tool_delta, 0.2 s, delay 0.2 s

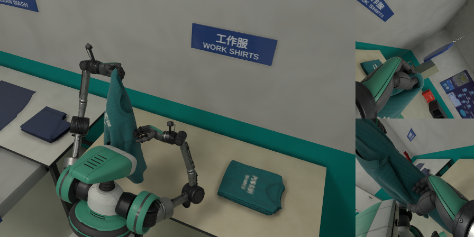R -182 1084 1123, -92 21 -34, -35 0 94, 39, tips 15 20 124, 21 74 125, 4 74 125, -12 75 122, -28 77 109. L -256 765 1198, 39 -10 -92, -92 0 -39, 0, tips 12 -42 124, 22 -50 126, 2 -50 127, -12 -47 122, -27 -49 109. Base. Camera 2336, 1 65 76, 100 -2 0

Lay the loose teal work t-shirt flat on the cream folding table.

R500501524500500500501t500500500i500501500m500500500r500501500l500500500 L500500500500500500501t509459476i495526486m504516491r500499500l500500500 B500500500
